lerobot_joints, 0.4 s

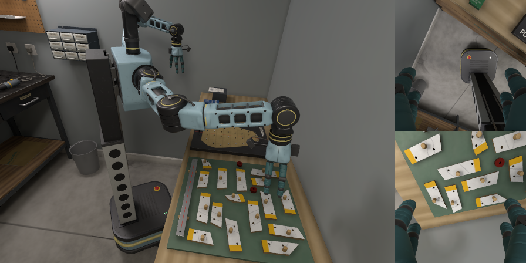R joints 82 94 -70 62 -97 94 102, 336 -718 220, 10 -9 -99, 70 71 0, 112, tips 19 -66 131, 19 66 131, -19 66 131, -19 -66 131. L joints -10 128 32 128 -50 80 -41, 343 228 293, 0 0 -100, 0 -100 0, 112, tips 19 66 131, 19 -66 131, -19 -66 131, -19 66 131. Torso joints 746. Base. Camera -98 -1049 678, 36 76 -54, 91 -40 5
{"right_j1.pos": 82.4, "right_j2.pos": 94.3, "right_j3.pos": -70.0, "right_j4.pos": 62.0, "right_j5.pos": -96.9, "right_j6.pos": 93.6, "right_j7.pos": 101.7, "right_grip.pos": 100, "right_thumb_x.pos": 18.6, "right_thumb_y.pos": -65.7, "right_thumb_z.pos": 131.1, "right_index_x.pos": 18.6, "right_index_y.pos": 65.7, "right_index_z.pos": 131.2, "right_middle_x.pos": -18.6, "right_middle_y.pos": 65.7, "right_middle_z.pos": 131.2, "right_ring_x.pos": -18.6, "right_ring_y.pos": -65.8, "right_ring_z.pos": 131.1, "left_j1.pos": -10.1, "left_j2.pos": 128.0, "left_j3.pos": 31.7, "left_j4.pos": 128.3, "left_j5.pos": -49.7, "left_j6.pos": 80.0, "left_j7.pos": -41.0, "left_grip.pos": 100, "left_thumb_x.pos": 18.6, "left_thumb_y.pos": 66.1, "left_thumb_z.pos": 131.0, "left_index_x.pos": 18.6, "left_index_y.pos": -66.1, "left_index_z.pos": 131.0, "left_middle_x.pos": -18.6, "left_middle_y.pos": -66.1, "left_middle_z.pos": 131.0, "left_ring_x.pos": -18.6, "left_ring_y.pos": 66.2, "left_ring_z.pos": 131.0, "t1.pos": 746.1, "forward.pos": 0.0, "left.pos": 0.0, "turn_left.pos": 0.0}

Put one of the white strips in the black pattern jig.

{"right_j1.pos": 80.7, "right_j2.pos": 94.9, "right_j3.pos": -72.0, "right_j4.pos": 62.3, "right_j5.pos": -94.9, "right_j6.pos": 90.5, "right_j7.pos": 101.8, "right_grip.pos": 70, "right_thumb_x.pos": 18.6, "right_thumb_y.pos": -45.0, "right_thumb_z.pos": 131.0, "right_index_x.pos": 18.6, "right_index_y.pos": 46.4, "right_index_z.pos": 131.1, "right_middle_x.pos": -18.6, "right_middle_y.pos": 46.4, "right_middle_z.pos": 131.1, "right_ring_x.pos": -18.6, "right_ring_y.pos": -46.5, "right_ring_z.pos": 131.1, "left_j1.pos": -10.1, "left_j2.pos": 128.1, "left_j3.pos": 31.7, "left_j4.pos": 128.3, "left_j5.pos": -49.7, "left_j6.pos": 80.0, "left_j7.pos": -41.0, "left_grip.pos": 100, "left_thumb_x.pos": 18.6, "left_thumb_y.pos": 66.1, "left_thumb_z.pos": 131.0, "left_index_x.pos": 18.6, "left_index_y.pos": -66.1, "left_index_z.pos": 131.0, "left_middle_x.pos": -18.6, "left_middle_y.pos": -66.1, "left_middle_z.pos": 131.0, "left_ring_x.pos": -18.6, "left_ring_y.pos": 66.2, "left_ring_z.pos": 131.0, "t1.pos": 746.1, "forward.pos": -0.1, "left.pos": -0.1, "turn_left.pos": 0.0}
